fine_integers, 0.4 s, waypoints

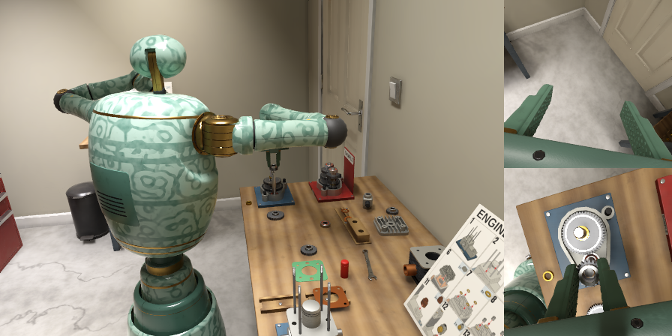R 447 -157 153, 22 17 -96, 62 -78 1, 23. L 483 413 306, 70 -3 -72, -4 -100 -1, 79. Base. Camera -711 -937 691, 74 56 -37, 59 -81 -6
44719,-15707,15283,-28594,-9989,-4100,2262,48278,41317,30625,28985,-639,11809,7866,0,0,0

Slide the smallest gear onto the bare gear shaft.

44277,-15780,14083,-28592,-9985,-4096,33,48195,41295,30572,28881,-649,11795,7866,-6,-38,12
